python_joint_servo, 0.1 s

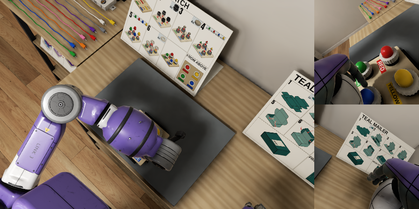R joints 144 52 -72 112 -97 98 -122, 500 -180 268, 0 0 -100, 100 0 0, 96, tips 15 -12 123, 21 106 124, 4 106 125, -13 107 122. L joints 150 24 -121 102 106 -104 172, 472 160 68, 0 0 -100, 24 -97 0, 32, tips 15 -14 125, 15 -79 126, 6 -43 74, -10 -40 66. Torso joints 328. Base. Camera 350 -79 987, 26 33 -91, 77 -63 0
right.servo_j([2.517, 0.911, -1.259, 1.961, -1.695, 1.718, -2.127])
right.gripper.move(0.096)
right.move_thumb(0.015, -0.012, 0.123)
right.move_index(0.021, 0.106, 0.124)
right.move_middle(0.004, 0.106, 0.125)
right.move_ring(-0.013, 0.107, 0.122)
left.servo_j([2.616, 0.411, -2.104, 1.782, 1.856, -1.824, 2.998])
left.gripper.move(0.032)
left.move_thumb(0.015, -0.014, 0.125)
left.move_index(0.015, -0.079, 0.126)
left.move_middle(0.006, -0.043, 0.074)
left.move_ring(-0.010, -0.040, 0.066)
torso.move(0.328)
base.move(0.000, 0.000, 0.000)

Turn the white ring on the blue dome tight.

left.servo_j([2.612, 0.411, -2.102, 1.773, 1.867, -1.826, 3.012])
left.move_thumb(0.016, -0.014, 0.125)
